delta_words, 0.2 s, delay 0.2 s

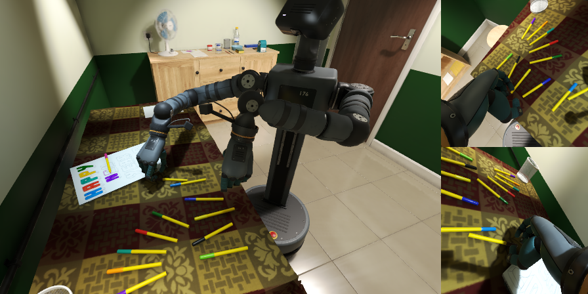R -212 496 522, 0 100 -4, -34 -4 -94, 10, tips 17 29 106, 17 66 108, 6 43 74, -10 40 66, -21 39 60. L 12 408 425, -18 91 38, 10 -36 93, 11, tips 18 -29 106, 18 -66 108, 6 -43 74, -10 -40 66, -21 -39 60. Camera 1266, 0 58 81, 100 -1 0

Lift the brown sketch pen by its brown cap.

R right 1 down 10 away 1 tipright 1 close 1t500499500i500500499m500500500r500500501l501500500 L right 0 open 1t500500500i500500500m500500500r500500499l501501500
